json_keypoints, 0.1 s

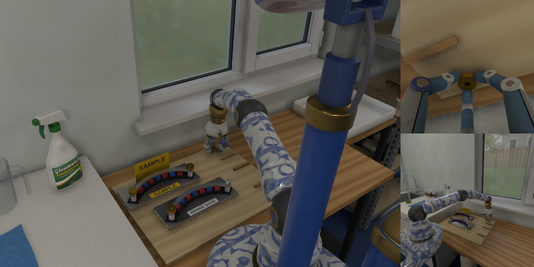R 690 -246 30, 13 -4 -99, 77 63 8, 27, tips 0 -22 147, 19 11 147, -18 11 147. Base. Camera -281 491 905, 69 -47 -55, -56 -83 1
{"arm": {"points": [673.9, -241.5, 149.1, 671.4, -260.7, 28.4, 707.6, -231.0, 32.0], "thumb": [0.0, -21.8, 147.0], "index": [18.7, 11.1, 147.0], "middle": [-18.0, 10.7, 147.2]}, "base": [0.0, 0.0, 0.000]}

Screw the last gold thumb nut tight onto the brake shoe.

{"arm": {"points": [673.9, -241.4, 148.7, 678.0, -255.2, 28.6, 701.0, -236.4, 31.0], "thumb": [0.0, -11.8, 142.5], "index": [5.0, 2.5, 140.1], "middle": [-6.1, 3.7, 140.7]}, "base": [-0.2, 0.0, 0.000]}
